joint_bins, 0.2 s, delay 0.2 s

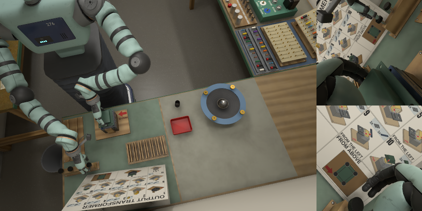R joints 58 3 -44 46 34 -71 71, 606 4 113, 0 0 -100, 100 0 0, 33, tips 13 16 104, 20 62 105, 5 62 105. L joints 69 42 -94 120 63 -108 133, 392 119 142, 0 21 -98, -100 0 0, 65, tips 13 -1 105, 18 -78 106, 3 -78 105. Torso joints 383. Base. Camera 780 392 1097, -38 1 -93, 20 98 -7

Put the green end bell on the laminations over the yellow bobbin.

128 128 128 128 128 128 128 105 128 128 128 128 128 128 128 128 128 127 127 127 126 126 129 128 158 128 128 128 128 128 128 128 128 128 128 128 128 128
